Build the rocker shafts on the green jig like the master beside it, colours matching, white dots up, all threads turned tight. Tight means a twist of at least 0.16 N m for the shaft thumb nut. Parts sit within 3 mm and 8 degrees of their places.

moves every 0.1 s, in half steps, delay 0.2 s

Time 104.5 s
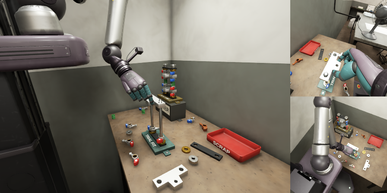C518 R501545372541590515535500406018t517525624i516570625m506545563r490543556l478542551e482418415

R498562498
R498586498
R498600498
R498606498
R498604498
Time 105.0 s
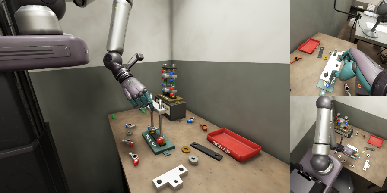C518 R501553372541590515535500407018t516525624i516570625m506545563r490543556l478542551e486428418

R498596498
R498578498
R498556498
R498532498
hold
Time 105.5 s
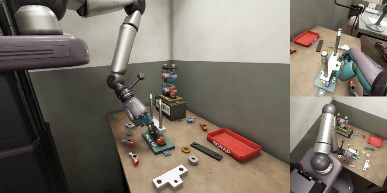C518 R501574372541590515535500406017t516525624i516570625m506545563r490543556l478542551e492453420

hold
hold
hold
Rt502518496i502481495
Rt501506499i501494499
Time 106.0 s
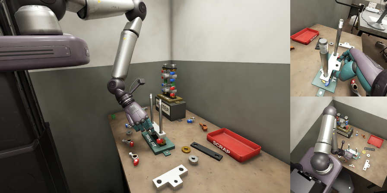C518 R501577372541590515535500407018t516525624i516570625m506545563r490543556l478542551e492455420

Rt500499500i500501500
Rt500497500i500503500
Rt500496500i500505500
Rt500492500i500507500m500499505r500500503l500499501
Rt499494500i499505500m500498507r500499504l501498505
